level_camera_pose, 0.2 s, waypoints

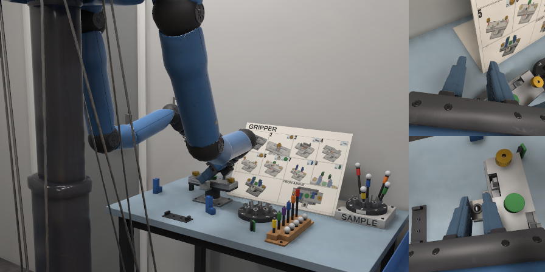R 7 450 1606, -59 71 39, 55 0 83, 21. L 42 382 1747, 72 66 21, 28 0 -96, 34. Base. Camera 549, 0 18 98, 100 -1 0
R502613651441571539555500583021 L511595687572566521528500404034 B500500500

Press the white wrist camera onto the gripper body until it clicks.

R502612651441571539555500583031 L510595687572566521528500404034
